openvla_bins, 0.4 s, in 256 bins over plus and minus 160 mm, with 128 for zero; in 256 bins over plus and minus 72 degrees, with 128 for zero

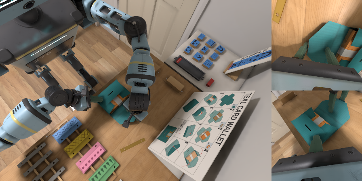R -183 47 715, 64 13 75, 28 88 -39, 0. L -13 122 722, -11 38 92, -73 -66 18, 60. Base. Camera 1510, 8 -41 -91

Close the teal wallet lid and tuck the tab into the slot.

128 128 128 128 128 128 1 118 104 101 128 128 128 138 128 128 128
